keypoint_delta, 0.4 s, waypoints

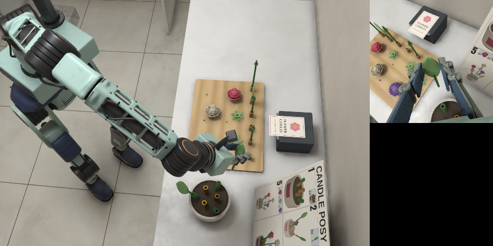R 85 958 433, 52 76 38, 63 -5 -78, 33. Camera 1162, -6 87 48, 100 7 0

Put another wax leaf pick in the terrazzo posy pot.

R508500473450513504461518527
